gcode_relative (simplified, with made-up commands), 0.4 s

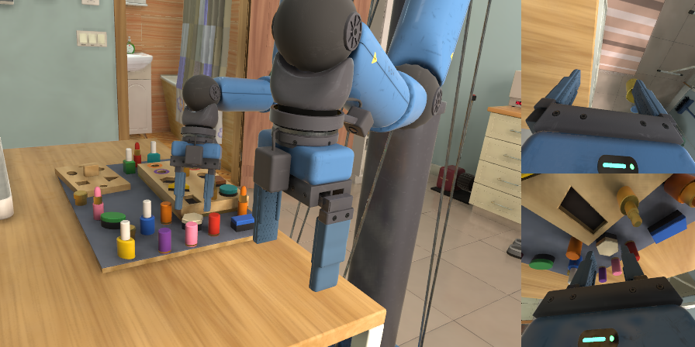R 432 -34 60, 19 30 -94, -84 54 0, 46. L 505 385 185, 0 0 -100, 0 100 0, 94. Base. Camera 761 705 409, -52 -79 -32, -85 53 7

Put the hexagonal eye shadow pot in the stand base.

T1 G91 G1 X-0.4 Y0.7 Z-9.9
